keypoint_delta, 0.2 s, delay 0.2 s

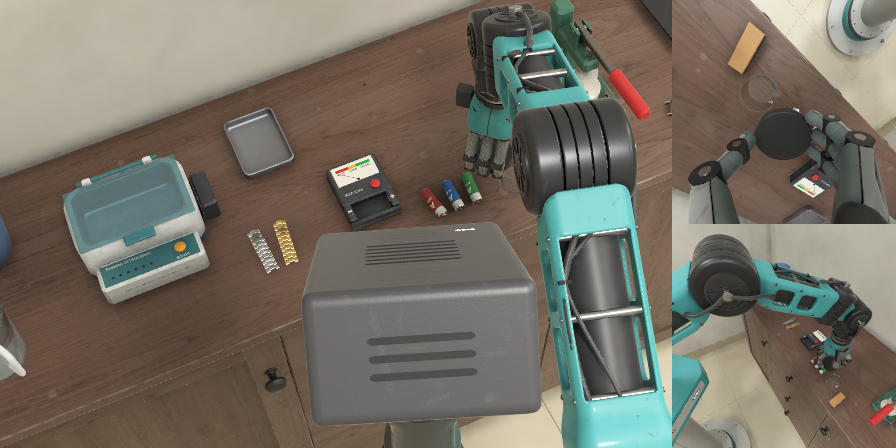R 120 1141 817, -1 100 -1, -39 -1 -92, 53, tips 0 -35 122, 19 27 123, 0 33 123, -19 28 123. Camera 1244, -7 85 53, 100 8 0

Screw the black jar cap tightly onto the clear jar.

R533513517491499489514500512t500510499i500498500m500490499r500496500
